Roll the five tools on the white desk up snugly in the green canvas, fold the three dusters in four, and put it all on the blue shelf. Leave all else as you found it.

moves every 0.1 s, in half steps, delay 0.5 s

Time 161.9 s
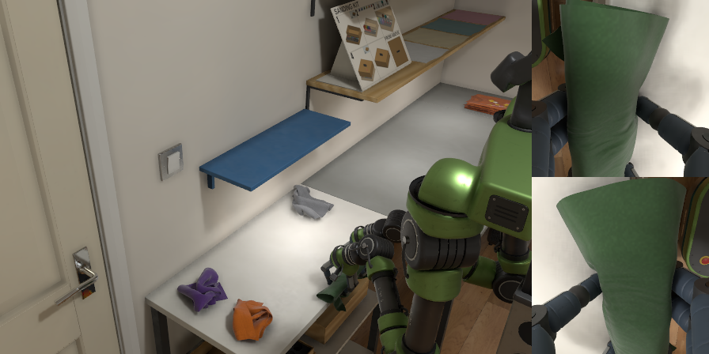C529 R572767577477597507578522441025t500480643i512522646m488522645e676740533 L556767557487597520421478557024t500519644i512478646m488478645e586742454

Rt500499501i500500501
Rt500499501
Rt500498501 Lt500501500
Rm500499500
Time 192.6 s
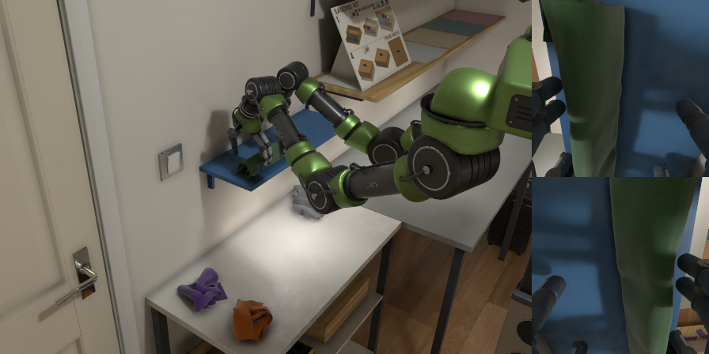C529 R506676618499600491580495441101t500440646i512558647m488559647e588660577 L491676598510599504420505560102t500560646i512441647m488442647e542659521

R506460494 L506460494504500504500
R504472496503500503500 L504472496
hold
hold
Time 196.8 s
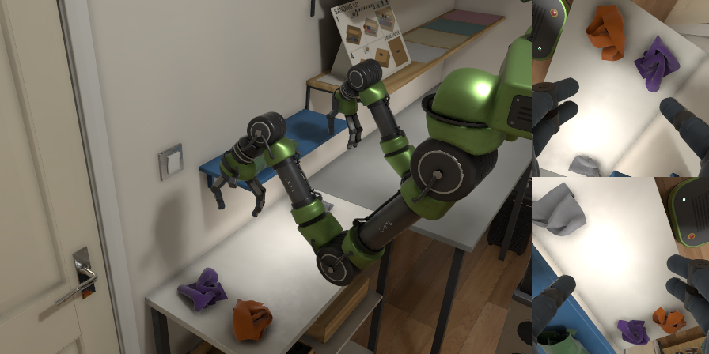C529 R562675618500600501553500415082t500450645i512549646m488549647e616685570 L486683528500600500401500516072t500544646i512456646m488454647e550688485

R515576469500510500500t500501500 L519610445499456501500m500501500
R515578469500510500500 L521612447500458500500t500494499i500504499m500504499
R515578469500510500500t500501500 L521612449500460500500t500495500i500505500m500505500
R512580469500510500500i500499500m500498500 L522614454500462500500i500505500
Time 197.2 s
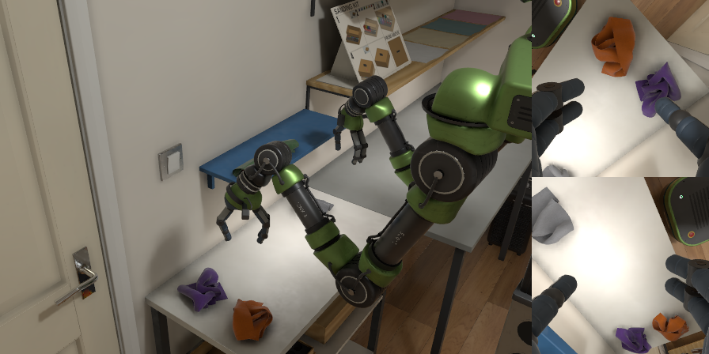C529 R566685613500600500548500412077t500453645i512547646m488547647e624691563 L489699518501600501400501493064t500540646i512461647m488459647e561694476

R510582468500512500500m500499500 L523614458500462500500t500495500i500504500m500505500
R509582469500512500500t500504500i500496500m500497500 L525610462500464500500t500496500i500504500m500505500
R506578469500512500500t500501500i500498500m500498500 L522604465499466501500t500496500i500505500m500505500
R505572473500510500500t500504500i500497500m500497500 L522596468499472501500t500499500i500500501m500501500
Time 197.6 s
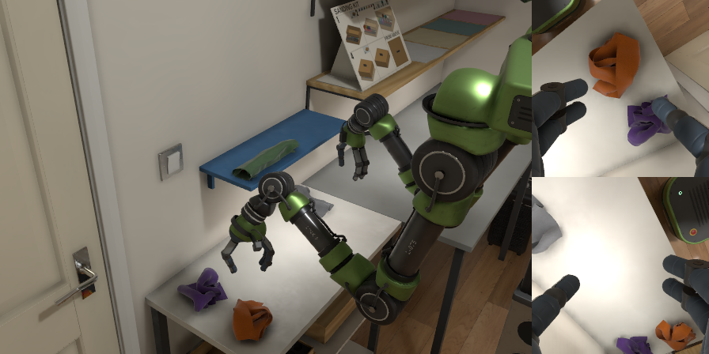C529 R568697608500600500543500410075t500454645i512546646m488546647e633695556 L492717510500600500405501470054t500535645i512465646m488463646e570698468

R503564477t500499500i500500501m500499500 L519584473499478501500t500496500i500503500m500503500
R504544485 L514558480500486500500t500499500
R504526490500502500500 L509532489500492500500t500496499i500504499m500503499
Lt500501500i500501500m500501500
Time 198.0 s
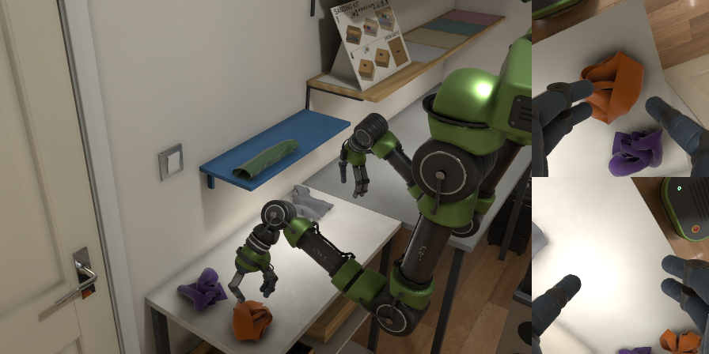C529 R569710603501600500537500407070t500456645i512543646m488544647e640698550 L495734504500600500412501452045t500531645i512470646m488469647e577699462

Ri500500499
hold
R501498499
L500498503
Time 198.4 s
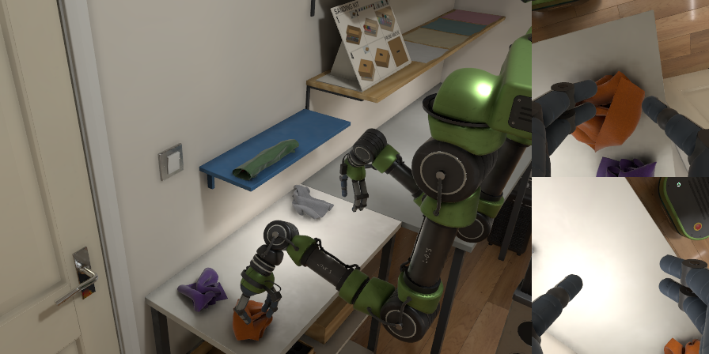C529 R569718601501600500535500406070t500456645i512543647m488543647e645699547 L497745501500600500418500443040t500528645i512472646m488471646e581700460

L500500517500502500500m500501500
L497502534500504500500
L496506551500506500500t500496499i500503499m500503499
L495508564500508500500t500498500i500502500m500502500
L493510573500510500500t500497500i500502500m500502500
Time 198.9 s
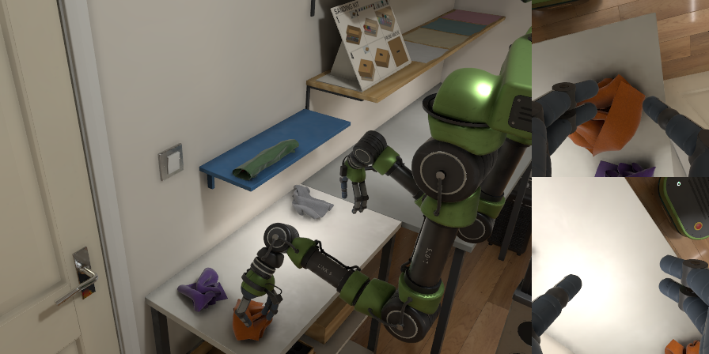C529 R569719600501600500534500406070t500456645i512543646m488543647e645699547 L497745501500600500418500443041t500529645i512472646m488471647e581700460

L493510579500512500500t500500501
L493510582501512501500t500497500i500502500m500502500
L493510582501512501500t500501500i500499500m500499500
L493512582501510501500t500499500i500501500m500501500
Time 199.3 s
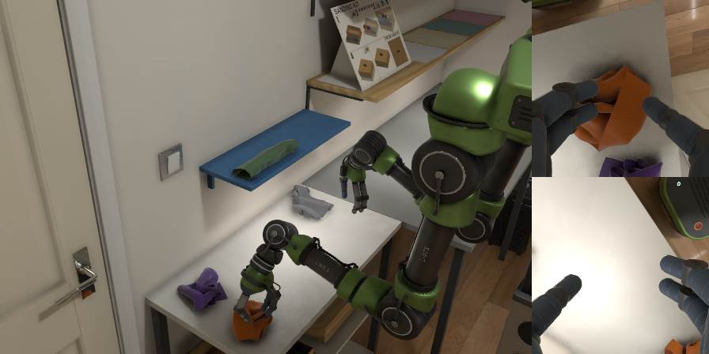C529 R569719600501600500534500406070t500456645i512543646m488543647e645699547 L497746507500600500417500445037t500527645i512474646m488473646e578699463

L493512579501510499500i500499500m500500501
L495520572501510499500t500496500i500503500m500503500
L496528559t500500501i500499500m500500501
L498540544501506501500t500501500i500501500m500501500
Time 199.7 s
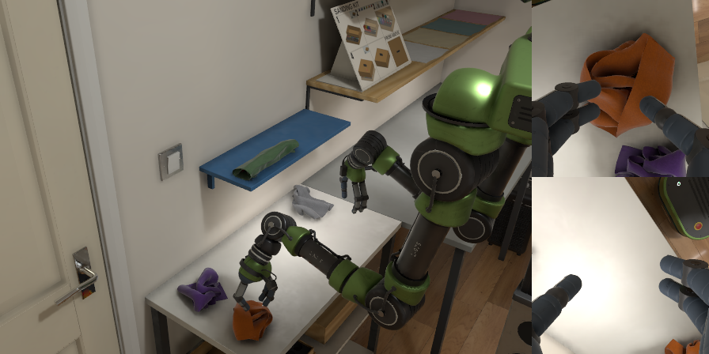C529 R569719600501600500534500406070t500456645i512543646m488543647e645699547 L495748520500600500413500450034t500526645i512475646m488475646e572698469

L498548530t500502500
L500552514
L501548507
L501534501
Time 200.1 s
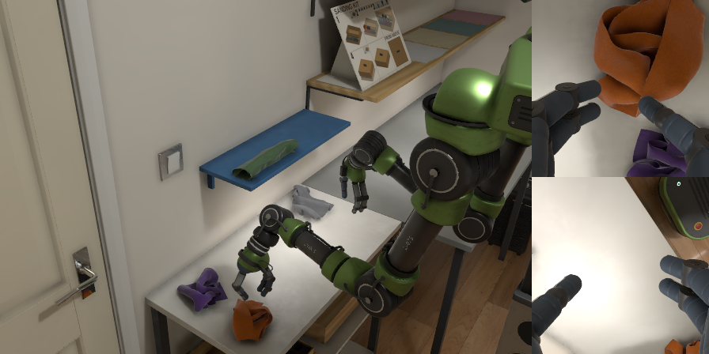C529 R569719600501600500534500406070t500456645i512543646m488543647e645699547 L494751531501600500411500455032t500524645i512476646m488476647e568696476

hold
hold
hold
L501500499
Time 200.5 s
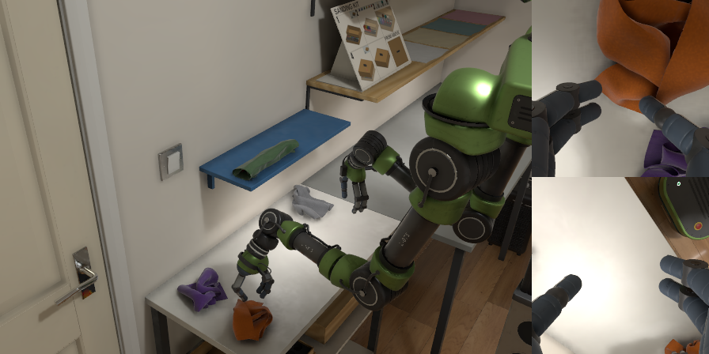C529 R569719600501600500534500406070t500456645i512543646m488543647e645699547 L493759535500600500410500456034t500526646i512475646m488475647e566695478

hold
L501500499
L501506499
L501514499
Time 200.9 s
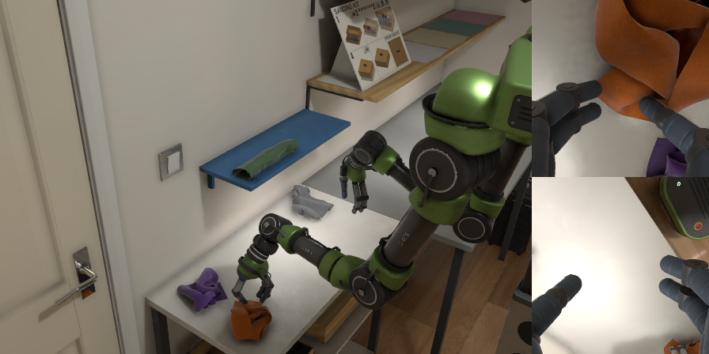C529 R569719600501600500534500406070t500456645i512543646m488543647e645699547 L493762535500600500410500456034t500526646i512475646m488475647e566695478

L501520499
L501520499
L501516499
hold
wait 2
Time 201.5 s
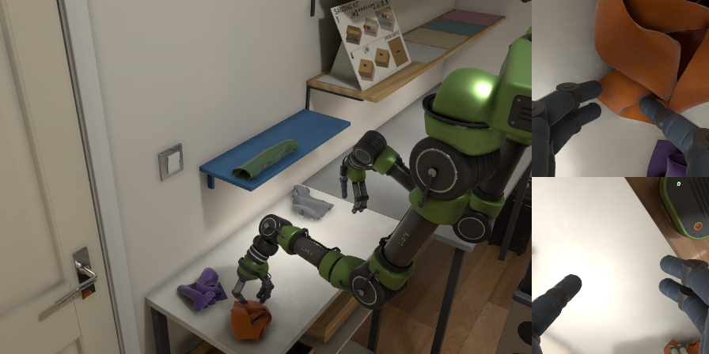C529 R569719600501600500534500406070t500456645i512543646m488543647e645699547 L493763535500600500410500456034t500526646i512475646m488475647e566695479

hold
Lt500498499i500501500m500502499
Lt500494498i500504499m500505498
Lt500490497i500507498m500508498
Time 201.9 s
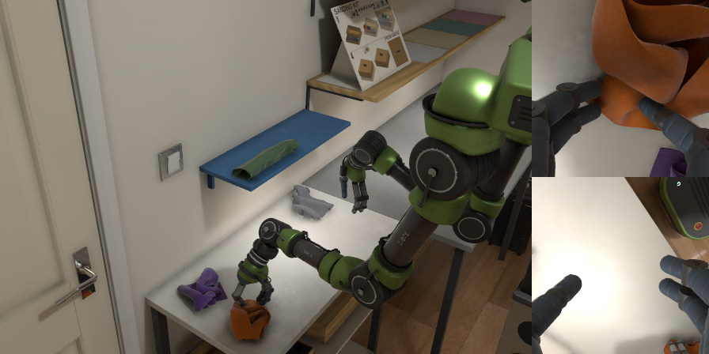C529 R569719600501600500534500406070t500456645i512543646m488543647e645699547 L493765535500600500410500456033t500526645i512475646m488476647e566695479

Lt500490497i500507498m500508498
Li500506499m500506499
Lt500495499i500505499m500505499
Lt500496500i500504500m500504500
Li500503500m500504500
Lt500497500i500503500
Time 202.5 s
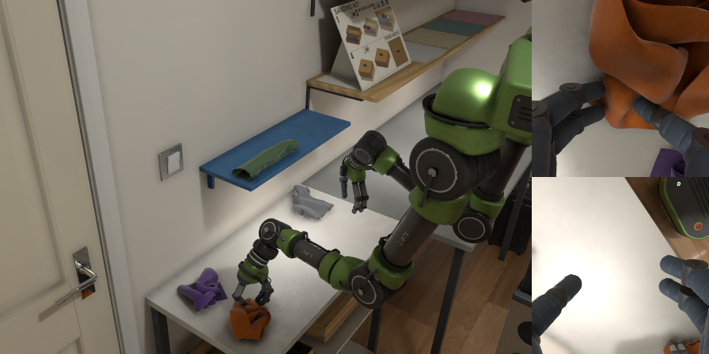C529 R569719600501600500534500406070t500456645i512543646m488543647e645699547 L493766535500600500410500456019t500518643i512481645m488482645e566695479

Lt500497500i500504500m500504500
Lt500497500
Lt500497499i500503499m500504499
Lt500496499i500504499m500504499
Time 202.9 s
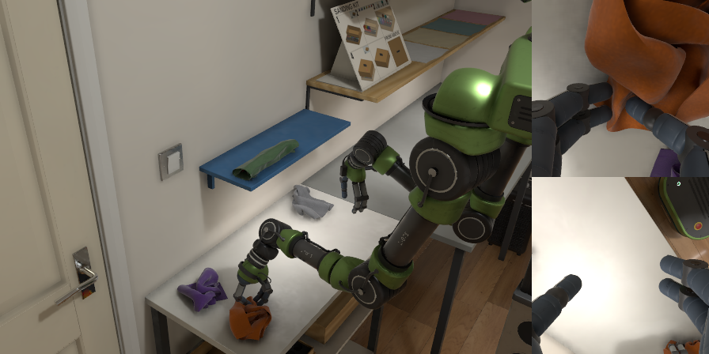C529 R569719600501600500534500406070t500456645i512543646m488543647e645699547 L493766535500600500410500456009t500512642i512486644m488487644e566695479

hold
hold
Lt500498500i500502500m500502500
Li500502500m500503500
